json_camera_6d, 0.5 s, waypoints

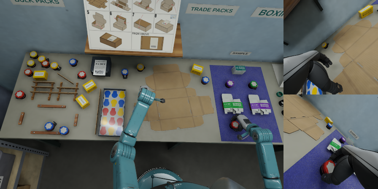R 566 184 1114, -5 40 92, 2 -92 40, 39, tips 15 18 124, 21 72 125, 4 72 125. L 18 26 1072, -3 53 85, 13 84 -53, 69, tips 15 -5 125, 21 -89 125, 4 -89 125. Base. Camera 1095, 5 -40 -92
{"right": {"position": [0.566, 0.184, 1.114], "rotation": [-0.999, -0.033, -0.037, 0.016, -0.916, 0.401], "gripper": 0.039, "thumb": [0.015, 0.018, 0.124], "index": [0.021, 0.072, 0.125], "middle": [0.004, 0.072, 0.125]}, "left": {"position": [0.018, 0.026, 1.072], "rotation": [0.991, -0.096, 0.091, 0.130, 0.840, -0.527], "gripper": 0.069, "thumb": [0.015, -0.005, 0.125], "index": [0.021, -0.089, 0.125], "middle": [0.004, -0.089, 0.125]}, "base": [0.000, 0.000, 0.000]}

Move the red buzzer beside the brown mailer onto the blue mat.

{"right": {"position": [0.567, 0.184, 1.115], "rotation": [-0.999, -0.034, -0.037, 0.016, -0.916, 0.402], "gripper": 0.058, "thumb": [0.015, 0.007, 0.125], "index": [0.021, 0.083, 0.125], "middle": [0.004, 0.084, 0.125]}, "left": {"position": [0.018, 0.026, 1.072], "rotation": [0.991, -0.096, 0.091, 0.130, 0.840, -0.527], "gripper": 0.070, "thumb": [0.015, -0.005, 0.125], "index": [0.021, -0.089, 0.125], "middle": [0.004, -0.090, 0.125]}, "base": [0.000, 0.000, 0.000]}
